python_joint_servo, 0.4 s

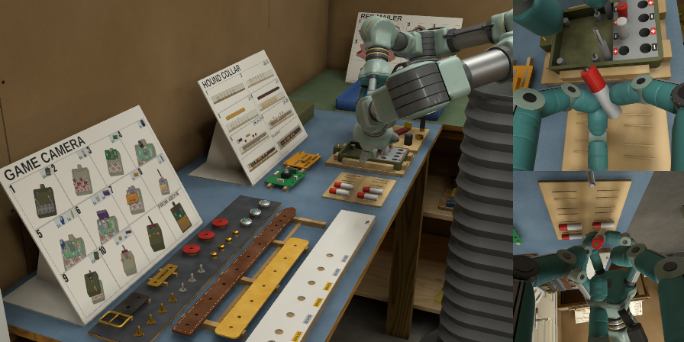R joints 68 20 -67 105 -119 92 78, 427 70 164, -15 56 -82, -85 34 39, 26, tips 0 -21 147, 18 11 147, -19 11 147. L joints 84 59 -115 123 -97 19 -107, 420 117 95, 21 -76 -62, -92 -36 13, 8, tips 0 19 132, 4 -5 132, -9 -6 131. Torso joints 423. Base. Camera 70 1642 663, 37 -85 -38, -92 -40 0
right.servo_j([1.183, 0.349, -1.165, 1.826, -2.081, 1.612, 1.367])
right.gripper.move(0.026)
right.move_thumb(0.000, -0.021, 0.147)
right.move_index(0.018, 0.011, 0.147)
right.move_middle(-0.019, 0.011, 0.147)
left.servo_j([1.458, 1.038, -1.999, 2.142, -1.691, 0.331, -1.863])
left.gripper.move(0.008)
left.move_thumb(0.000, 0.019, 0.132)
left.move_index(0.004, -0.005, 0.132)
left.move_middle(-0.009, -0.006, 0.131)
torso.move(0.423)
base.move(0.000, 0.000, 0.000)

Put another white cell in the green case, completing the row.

right.servo_j([1.184, 0.349, -1.165, 1.827, -2.081, 1.614, 1.369])
left.servo_j([1.306, 1.053, -1.833, 2.101, -1.333, 0.283, -2.414])
left.gripper.move(0.000)
left.move_thumb(0.000, 0.010, 0.127)
left.move_index(-0.002, 0.005, 0.126)
left.move_middle(-0.003, -0.002, 0.125)
